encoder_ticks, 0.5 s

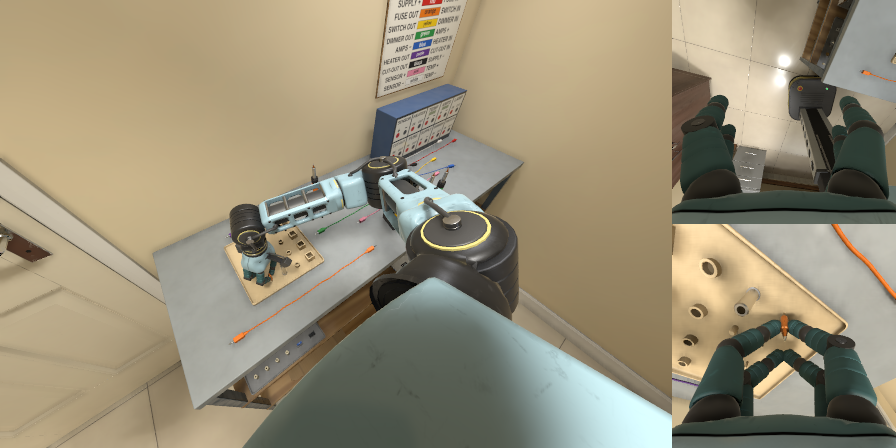R joints 60 48 -82 106 -116 78 127, 453 -174 42, 9 4 -100, -36 93 0, 3, tips 19 -9 131, 19 10 131, -19 5 129, -19 -6 129. L joints 136 67 -115 118 -67 98 -41, 391 270 327, 0 0 -100, 0 -100 0, 112, tips 19 66 131, 19 -66 131, -19 -66 131, -19 66 131. Torso joints 722. Base. Head -52 50. Camera 102 -60 619, 40 -51 -76, -78 -62 0
2736,2599,1120,3256,728,2930,3497,3,19,-9,131,19,10,131,-19,5,129,-19,-6,129,3592,2807,740,3388,1288,3160,1579,112,19,66,131,19,-66,131,-19,-66,131,-19,66,131,722,0,0,2048,1461,2611

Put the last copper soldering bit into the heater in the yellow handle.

2773,2763,1182,3387,819,2982,3448,0,19,-1,128,19,-2,126,-19,-3,125,-19,2,125,3592,2807,740,3388,1288,3160,1579,112,19,66,131,19,-66,131,-19,-66,131,-19,66,131,722,0,0,2048,1462,2612
